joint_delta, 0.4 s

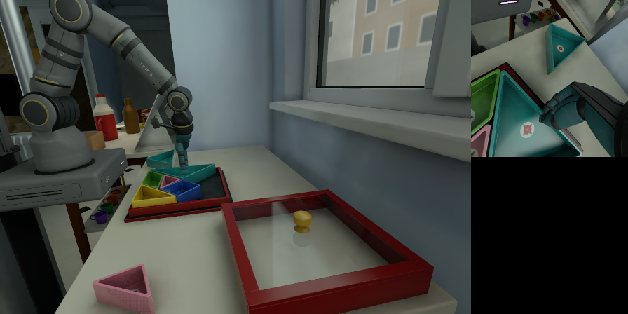R joints 11 21 11 120 13 41 -102, 390 12 842, 0 -41 -91, -3 91 -41, 1, tips 12 32 105, 17 45 105, 4 46 105. Torso joints 525. Base. Camera 438 -730 1089, 16 94 -29, 98 -18 -5

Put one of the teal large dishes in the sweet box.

R497500501504499495503499t500509497i500495498m500497498 B500500500
